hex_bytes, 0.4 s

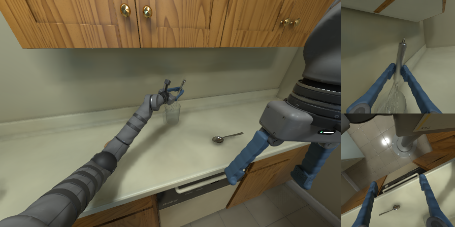R 195 232 133, 0 100 0, -100 0 6, 124. L 60 256 717, 61 3 79, 72 39 -57, 18. Camera 536, 0 52 86, 100 0 0

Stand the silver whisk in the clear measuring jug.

80080080080080080000060B8F481080C7F48A3FFF
